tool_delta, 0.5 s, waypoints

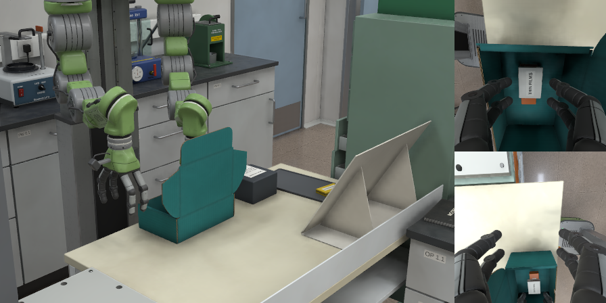R -261 652 1486, 0 100 0, -73 0 68, 94, tips 18 -55 147, 18 55 147, -18 54 146, -18 -55 147. L -86 718 1689, 0 100 0, 76 0 -65, 61, tips 18 39 146, 18 -38 147, -18 -39 146, -18 38 146. Base. Camera 1607, 0 33 94, 100 0 0

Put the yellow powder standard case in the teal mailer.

R500500500500500500499t500500500i500499499m500500500r500500500 L576492447501500504501t500500500i500499500m500500500r500500500 B500500500
